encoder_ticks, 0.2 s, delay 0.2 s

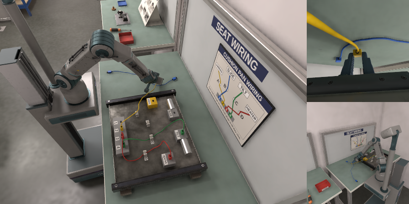R joints 36 42 29 115 76 20 46, 610 13 39, 47 50 -73, -72 69 1, 18. Torso joints 523. Base. Camera 324 -874 918, 17 62 -77, 96 -27 0
2452,2528,2376,3359,2910,2272,2567,18,523,0,0,2048

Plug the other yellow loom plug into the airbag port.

2510,2338,2395,3470,2862,2301,2463,0,523,0,0,2048
